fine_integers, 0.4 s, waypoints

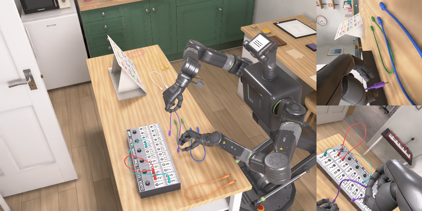R 573 31 288, -1 0 -100, 98 19 -1, 0, tips 18 40 107, 19 52 108, 7 45 63, -10 43 56, -22 41 51. L 538 46 54, 76 -14 -64, 8 99 -13, 24, tips 15 -27 124, 24 -66 125, 6 -66 125, -10 -40 66, -22 -39 60. Base. Camera 915 1067 1213, -20 -75 -63, -95 30 -6
57325,3114,28787,-19926,-24266,99,0,1754,3966,10721,1904,5170,10831,661,4476,6276,-1034,4279,5585,-2184,4138,5086,53772,4625,5405,201,22713,-1907,2434,1482,-2693,12402,2410,-6618,12527,640,-6637,12537,-1009,-4012,6578,-2161,-3902,5985,0,0,0

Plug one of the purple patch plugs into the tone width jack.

57275,3101,28832,-19928,-24268,92,52,2038,6126,9159,2423,3261,9292,658,4457,6339,-1053,4310,5569,-2140,4137,5079,55512,4207,4004,158,22626,-2013,2422,1470,-2704,12402,2412,-6681,12528,639,-6661,12527,-1012,-4017,6550,-2139,-3903,5987,0,-1,-2
